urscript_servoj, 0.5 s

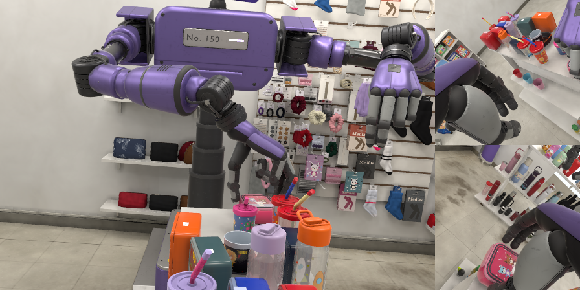R joints 79 8 -82 73 96 -60 -42, 720 156 60, 0 1 -100, -17 99 1, 103, tips 26 17 217, 41 146 220, 12 146 219, -18 74 99, -40 73 90. L joints 74 76 -60 117 76 -65 22, 714 492 256, 0 0 -100, -94 34 0, 25, tips 26 -56 218, 41 -107 219, 11 -107 219, -17 -70 116, -38 -68 104. Torso joints 355. Camera 1954 3 455, -98 2 -20, 1 100 7
servoj([1.3754, 0.1432, -1.4368, 1.2822, 1.6712, -1.0505, -0.7329]) # right
rq_move(99) # right
set_thumb([0.026, 0.017, 0.217]) # right
set_index([0.041, 0.146, 0.220]) # right
set_middle([0.012, 0.146, 0.219]) # right
set_ring([-0.018, 0.074, 0.099]) # right
set_little([-0.040, 0.073, 0.090]) # right
servoj([1.2930, 1.3289, -1.0498, 2.0508, 1.3227, -1.1282, 0.3818]) # left
rq_move(218) # left
set_thumb([0.026, -0.056, 0.218]) # left
set_index([0.041, -0.107, 0.219]) # left
set_middle([0.011, -0.107, 0.219]) # left
set_ring([-0.017, -0.070, 0.116]) # left
set_little([-0.038, -0.068, 0.104]) # left
set_torso([0.355])

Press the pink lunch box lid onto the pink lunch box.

servoj([1.3831, 0.1440, -1.4326, 1.2889, 1.6715, -1.0572, -0.7237]) # right
rq_move(84) # right
set_thumb([0.026, 0.012, 0.217]) # right
set_index([0.041, 0.151, 0.220]) # right
set_middle([0.012, 0.151, 0.219]) # right
set_ring([-0.018, 0.071, 0.113]) # right
set_little([-0.036, 0.068, 0.102]) # right
set_middle([0.011, -0.106, 0.219]) # left
set_ring([-0.017, -0.070, 0.115]) # left
set_little([-0.037, -0.068, 0.104]) # left
